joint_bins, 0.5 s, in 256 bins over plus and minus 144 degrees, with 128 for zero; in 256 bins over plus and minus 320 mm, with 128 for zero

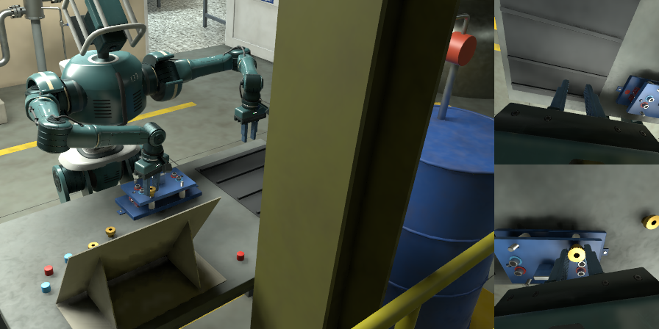R joints 97 18 -104 110 -83 78 -105, 350 -18 85, -8 -2 -100, 25 -97 0, 29. L joints 127 83 -121 118 -83 93 34, 358 382 168, -1 0 -100, -1 -100 0, 30. Torso joints 411. Base. Camera 1640 -743 1041, -65 57 -50, 63 77 6

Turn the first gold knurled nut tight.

128 128 128 129 127 128 129 99 128 128 128 128 128 128 128 70 128 128 128 128
